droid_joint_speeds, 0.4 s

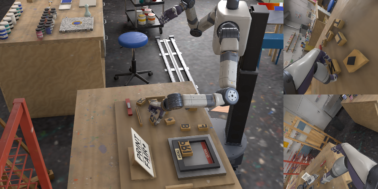R joints 31 34 -9 143 -120 78 -66, 436 -72 360, 10 98 -14, 93 -15 -35, 96, tips 15 -12 123, 21 106 124, 4 106 125, -13 107 122, -28 104 102. L joints -5 46 35 83 81 -83 -98, 445 577 36, 39 17 -90, -45 89 -2, 30, tips 15 -14 124, 15 -75 125, 7 -43 72, -10 -40 64, -21 -39 58. Torso joints 719. Base. Camera 292 1808 1092, 14 -80 -58, -99 -16 -2

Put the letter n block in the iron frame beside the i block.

[0.00, 0.00, 0.00, 0.00, 0.00, 0.00, 0.00, 0.00, 0.000, 0.000, 0.000, 0.000, 0.000, 0.000, 0.000, 0.000, 0.000, 0.000, 0.000, 0.000, 0.000, 0.000, 0.000, -0.02, 0.06, 0.09, 0.10, 0.02, -0.06, 0.15, 0.85, -0.002, -0.007, -0.001, 0.000, 0.008, -0.002, 0.000, 0.000, -0.007, 0.000, 0.000, -0.006, 0.000, 0.001, -0.006, 0.000, 0.000, 0.000, 0.000]
